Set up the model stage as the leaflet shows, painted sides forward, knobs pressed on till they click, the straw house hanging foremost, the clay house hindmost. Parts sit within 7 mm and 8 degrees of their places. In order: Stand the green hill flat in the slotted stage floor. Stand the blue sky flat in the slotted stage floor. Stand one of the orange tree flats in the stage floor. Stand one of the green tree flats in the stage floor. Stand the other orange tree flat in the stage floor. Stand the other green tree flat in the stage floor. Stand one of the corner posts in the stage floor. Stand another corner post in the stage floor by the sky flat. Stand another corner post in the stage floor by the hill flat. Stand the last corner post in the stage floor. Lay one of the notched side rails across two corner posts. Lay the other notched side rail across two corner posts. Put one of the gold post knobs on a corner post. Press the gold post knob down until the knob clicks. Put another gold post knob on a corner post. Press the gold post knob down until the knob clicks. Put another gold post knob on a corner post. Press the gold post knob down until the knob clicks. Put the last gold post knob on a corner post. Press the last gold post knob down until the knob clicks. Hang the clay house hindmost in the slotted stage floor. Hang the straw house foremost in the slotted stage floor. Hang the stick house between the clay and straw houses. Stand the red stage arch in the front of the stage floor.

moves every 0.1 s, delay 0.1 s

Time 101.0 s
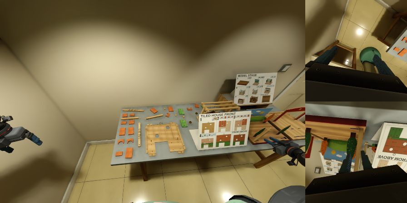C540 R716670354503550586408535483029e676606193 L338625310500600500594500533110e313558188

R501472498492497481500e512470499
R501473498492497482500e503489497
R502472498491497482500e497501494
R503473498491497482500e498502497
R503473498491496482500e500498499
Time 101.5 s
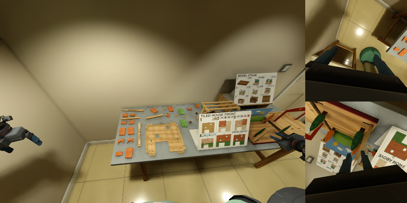C540 R716656354517559579425559471029e681594191 L339625310500600500594500533110e313558188

R502473498491496482500e503492500
R502472497490496483500e505489502
R502472498490496483500e506487503
R502472498490496483500e507484505
R502471498489496483500
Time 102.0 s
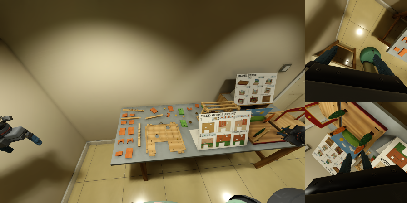C540 R717643353531564570449573455029e682589191 L339625310500600500594500533110e313558188

R502472498488496483500
R501472498488496483500
R498473499488496484500
R493473500488496485500
R482476504488496485500
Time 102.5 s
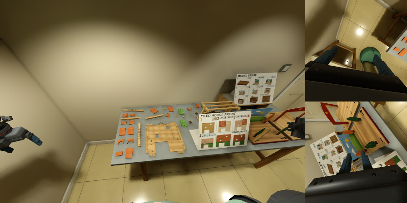C540 R718629352545566560475574437029e686579194 L339625310500600500594500533110e313558188

R470479509488496485500
R457486513489496488500e512487529
R449492516491497491500
R446496517493498493500
R446498518494498493500
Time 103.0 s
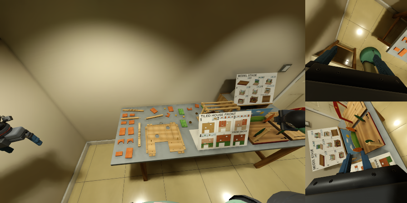C540 R698622358556565551495564423029e692571206 L339625310500600500594500533110e313558188

R446499517494498494500e512485549
R448499516494499494500e511485552
R468498509e506491535
R487499503
hold
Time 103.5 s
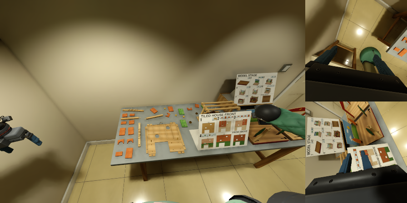C540 R676622365561564547502558418029e697563228 L339625310500600500594500533110e313558186

hold
R501499498500499500500
R500499500
R488499504499499499500
R467499511496499497500
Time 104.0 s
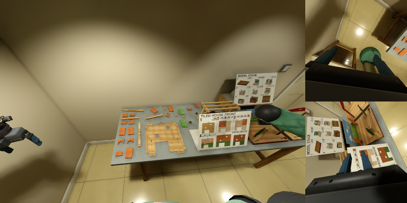C540 R675622365561564547503557418029e697563228 L339625310500600500594500533110e313558187

R451498516494499495500
R445498518494499494500
R445498518494498494500
R444498517493498494500
R444498516493498494500
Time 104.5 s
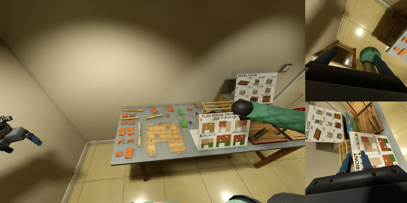C540 R651622373566562543510549413029e697554256 L339625310500600500594500533110e313558187

R445498516493499494500
R447498516494499494500
R445498518494499495500
R445499518493498495500e463489578
R447499517493498495500e460488573
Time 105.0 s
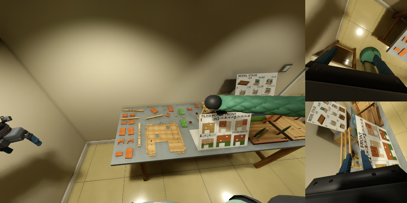C540 R622621382571560538517537409029e686546296 L339625309500600500594500533110e314558186

R446498517493498495500e455490571
R446498517493499495500e452491568
R446499517493499495500e447492565
R446498518493499495500e446492560
R446498518493498495500e444497555
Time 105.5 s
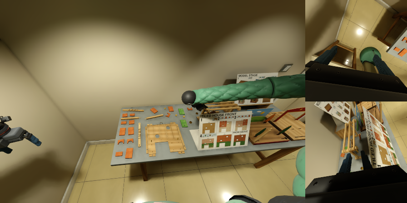C540 R594621390576556532523524405029e664540329 L339625309500600500594500533110e314558185

R447498517493498495500e441495551
R447499516493499495500e436487549
R447498517494499495500e433482545
R447500517494499496500e432486540
R448504517494499496500e433493535
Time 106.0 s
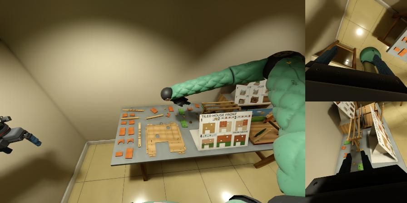C540 R566621399581552528527510404029e634534354 L339625308500600500594500533110e314558184

R449512516494499497500e434500531
R450520516495499498500e431508529
R455528514497499499500e441517523
R460534513499499499500e446527519
R463541512e448534516
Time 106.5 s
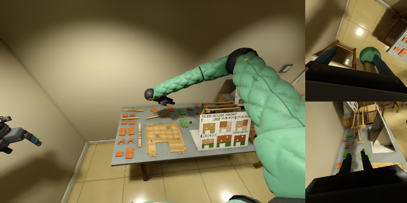C540 R540631407583550524528500404029e603535368 L340625308500600500594500533110e315558184

R465541512
R464542512
R464543511
R464543512
R464542512
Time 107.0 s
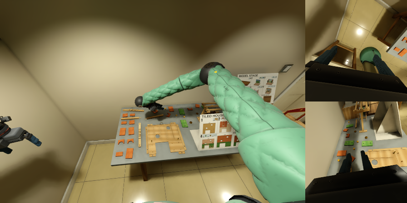C540 R521653413583550524528500404029e579552373 L340625308500600500594500533110e315558184

R464543512
R465541511
R464543511
R464542512
R466540511
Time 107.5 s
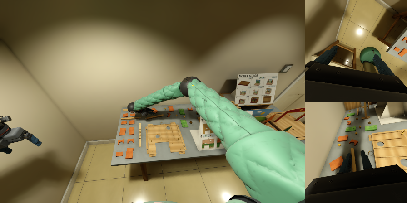C540 R502675420583550524528500404029e557571372 L340625308500600500594500533110e316558184

R471534510
R480524507
R492510503
hold
hold
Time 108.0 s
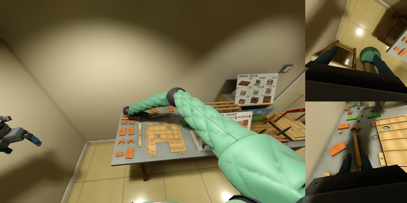C540 R491688423583550524528500404029e539586366 L341625308500600500594500533110e316558184

R502499499
hold
hold
R501499500
R502499500
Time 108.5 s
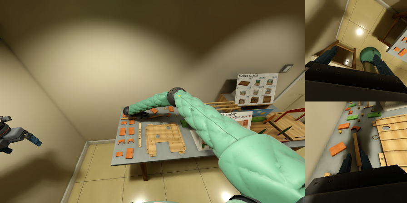C540 R491688423583550525528500404029e539586366 L341625308500600500594500533110e316558184

hold
hold
hold
R508506500
R513514501
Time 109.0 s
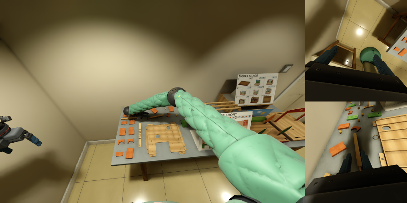C540 R492689424583550525528500404029e539586366 L341625308500600500594500533110e316558184

R514520501
R509520500
R505515500
R502508499
R501504499
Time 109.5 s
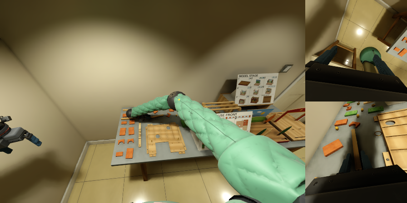C540 R496698424583550524528500404029e540591365 L341625308500600500594500533110e316558184

hold
hold
hold
R501498499500500500471
hold
hold
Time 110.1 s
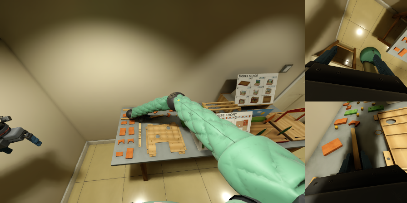C540 R496699425583550525528500404029e539593364 L341625308500600500594500533110e316558184

hold
hold
hold
R502492499500500501500
R505481498
R515472497500500503500e518477510
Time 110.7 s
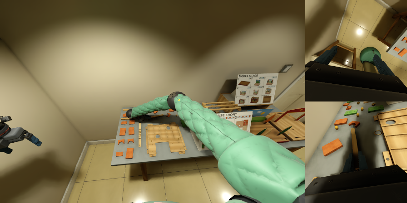C540 R496697424583550525528500404015e540592365 L341625308500600500594500533110e316558184

R529469493499500505500
R541467492499501508500
R546468490499501509500
R547467491499501509500
R547467490498501509500
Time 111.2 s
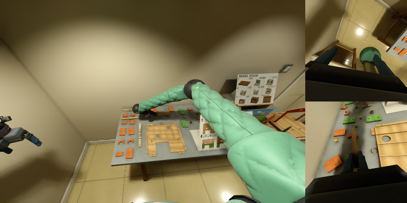C540 R512682421576560525529503404015e563575371 L341625308500600500594500533110e316558184

R546467490498502509500
R547467490498501509500
R547467491498501508500e556473491
R546467491498501508500e553474488
R546467490499501509500e554477484
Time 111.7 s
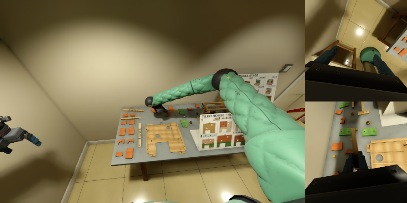C540 R535665417566572522527504404015e597559370 L340625308500600500594500533110e315558184

R546467490499501509500e556478480 Le497493509
R546468490499501509500e556480478 Le497499507
R545469490498501509500e552482474
R545467490498501508500e551482471
R545466491498501508500e550484468
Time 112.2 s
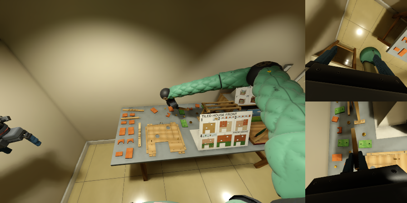C540 R558649413554582519525506403015e628546358 L340625308500600500594500533110e315558184

R544468491499500509500e547486466
R545467490499501509500
R545467490498501509500
R546467490498501508500
R545468490498501508500
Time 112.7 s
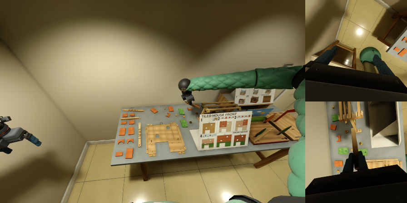C540 R580633409541590516523507403015e655538338 L339625308500600500594500533110e314557184

R546467491499501509500e536492457
R544467490499500509500
R545466490498500509500
R545467490498501509500
R546467491498501509500
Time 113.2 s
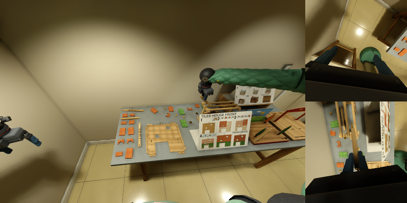C540 R602616405526596513521507403015e675536314 L339625309500600500594500533110e314557185

R545467491499501508500
R545467490498501508500
R541469491498501508500
R536472492498501507500e511501474
R527480494499501505500e506499484
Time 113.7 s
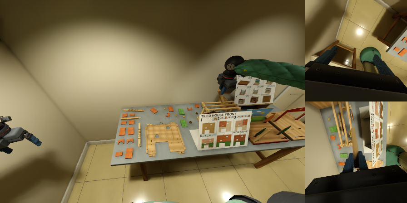C540 R624600401512599509518507402015e687539292 L339625309500600500594500533110e313557185

R512490497500500502500
R503497498
hold
hold
hold
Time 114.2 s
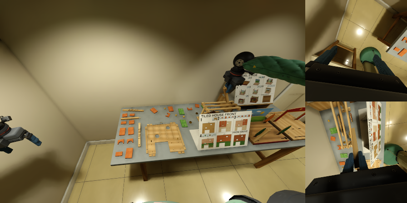C540 R629597400509599509518507402015e689539287 L339625309500600500594500533110e313557186

hold
R500498498
hold
R500498499
hold
hold
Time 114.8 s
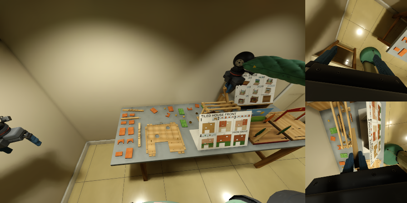C540 R629597400509599509518507402015e689539287 L339625309500600500594500533110e313557185

hold
B503495500
B507486500
B513475500
B518466500
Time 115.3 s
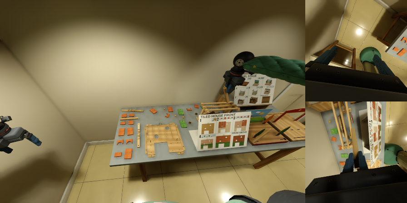C540 R630596401509599509518507402015e690539287 L339625310500600500594500533110e314557186

B523456500
B526450500
B528444500
B529442500
B530441500
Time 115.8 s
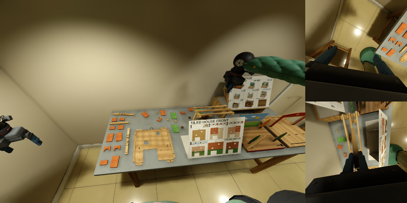C540 R629597400508599508518507402015e687539285 L339625309500600500594500533110e310557184

B530441500
B528446500
B526451500
B522457500
B517466500
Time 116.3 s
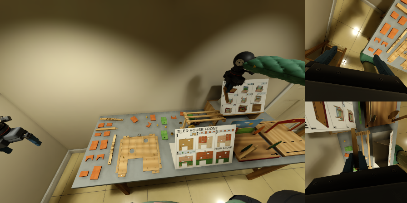C540 R629597400508599509518507402015e686539285 L338625309499600500594501533110e310557183

B512475500
B507487500
hold
hold
hold
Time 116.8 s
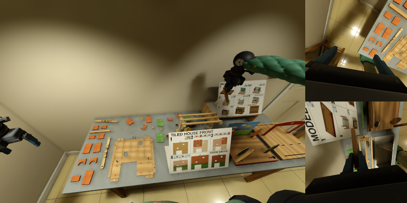C540 R628596399508599509518507402015e688539286 L338625308500600500594500533110e312557184

hold
hold
hold
hold
hold
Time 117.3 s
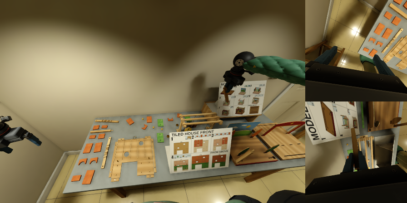C540 R629597400509599509518507402015e689539287 L339625309500600500594500533110e313557185

hold
hold
R517498496500500502500
R536499494499500504500
R551500491499501505500
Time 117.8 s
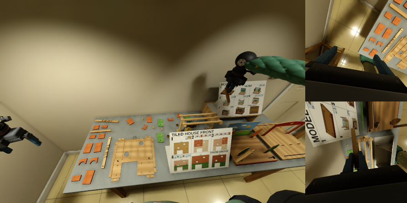C540 R634596399507599508518507402015e691540285 L339625309500600500594500533110e314557185

R555500490499501505500
R558499490499501506500
R556498491499500506500
R555499491499500505500
R554499491499501505500
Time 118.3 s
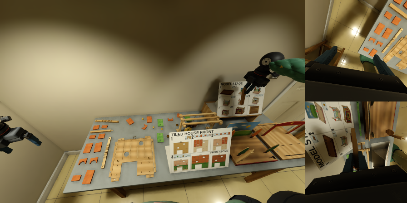C540 R661597396496600506516507402015e694546271 L339625309500600500594500533110e313557186

R554498490499501505500
R554498490499500506500
R555498490499500505500
R555498490499501505500
R554498491499501505500
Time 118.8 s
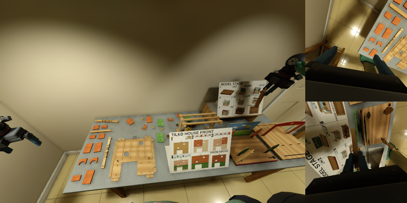C540 R689597392486599504515506401015e696548264 L339625309500600500594500533110e313557186

R555498491499501505500
R553498491498500505500
R553498490498500505500
R553500490499500506500
R551506490499501506500e496492522 Le498499504
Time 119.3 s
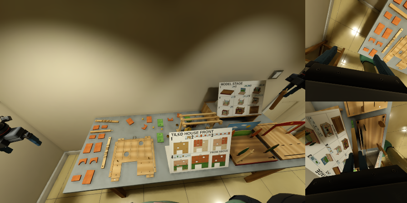C540 R718597388476597501514504401015e695548266 L338625309500600500594500533110e313557186

R540520491498501506500
R528534492498501507500
R509548493498500507500
R493550496499500506500
R485553497499501505500
